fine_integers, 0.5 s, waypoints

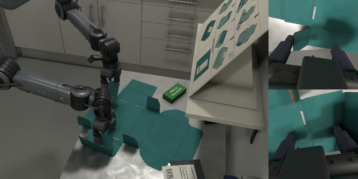R 425 -116 15, 1 0 -100, 2 -100 0, 94. L 326 102 74, 0 -2 -100, 2 -100 2, 94. Base. Camera 879 -753 990, -33 65 -68, 89 46 1
42550,-11611,1473,-31409,-258,-97,9400,32559,10240,7351,31247,344,-21,9400,0,0,0

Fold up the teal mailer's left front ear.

41913,-11595,288,-31418,-246,-39,9400,32677,2415,3351,30978,339,22,9400,9,2,1
